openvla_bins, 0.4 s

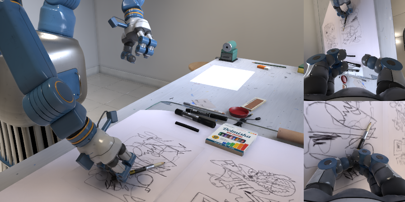R -69 152 618, 55 69 47, 72 -10 -69, 0, tips 0 -11 108, 15 5 109, -15 10 112. L -43 -136 832, 10 95 -30, -65 29 71, 27, tips 0 26 108, 15 -24 109, -15 -24 109. Camera 1169, 0 -92 -40

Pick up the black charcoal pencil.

127 117 122 128 128 128 0 128 127 129 128 129 130 128 128 129 128 128 128 128 128 128 62 128 128 128 128 128 128 128 128 128
